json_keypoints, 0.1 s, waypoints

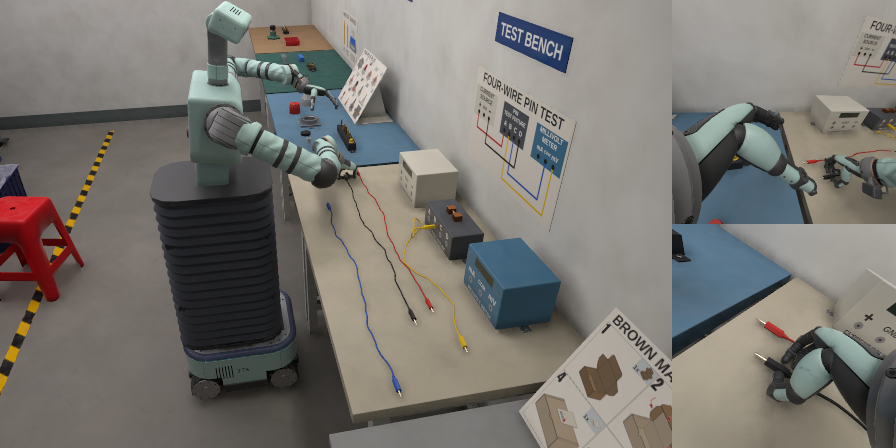R 473 66 821, -3 31 -95, 100 1 -3, 7, tips 14 25 91, 15 53 92, 5 36 62. L 422 249 1053, 12 -78 -61, -99 -15 0, 81, tips 13 10 103, 18 -89 104, 3 -90 105. Base. Camera 109 -1675 1709, 15 84 -52, 98 -19 -1
{"right": {"points": [476.9, 29.6, 935.2, 459.4, 66.1, 821.4, 486.8, 66.3, 820.5], "thumb": [14.5, 24.6, 90.7], "index": [15.1, 52.8, 92.0], "middle": [5.2, 36.5, 62.0]}, "left": {"points": [407.0, 342.3, 1126.9, 371.9, 240.9, 1053.3, 471.2, 256.5, 1053.2], "thumb": [12.8, 10.3, 103.3], "index": [17.8, -89.0, 104.3], "middle": [3.4, -89.5, 105.3]}, "base": [0.0, 0.0, 0.000]}

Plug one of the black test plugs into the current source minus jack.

{"right": {"points": [476.8, 29.9, 931.2, 461.5, 67.2, 817.5, 485.9, 67.0, 816.8], "thumb": [14.5, 26.1, 90.7], "index": [15.1, 47.9, 92.0], "middle": [5.2, 36.5, 62.1]}, "left": {"points": [406.2, 341.1, 1127.9, 371.2, 240.4, 1053.4, 470.7, 255.5, 1054.0], "thumb": [12.7, 10.2, 103.3], "middle": [3.4, -89.4, 105.3]}, "base": [0.0, 0.1, 0.000]}
